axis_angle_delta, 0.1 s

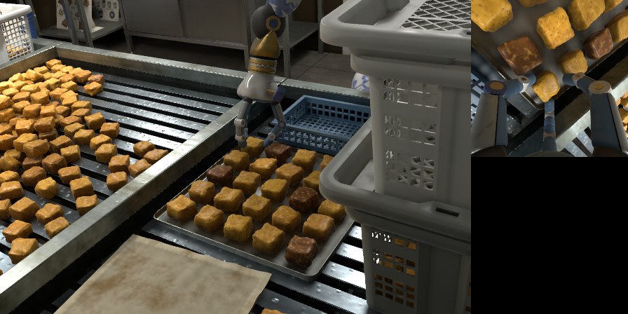R 562 -155 37, 37 -1 -93, 44 -88 19, 51, tips 0 -34 146, 29 16 147, -29 16 147. Base. Camera 1372 419 590, -68 -52 -51, -56 82 -10

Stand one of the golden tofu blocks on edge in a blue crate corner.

position: 0.0 0.0 0.0; gripper: 4.8; thumb: 0.0 0.1 0.0; index: -0.1 0.0 0.0; middle: 0.1 -0.1 0.0
base: 0.0 0.0 0.0
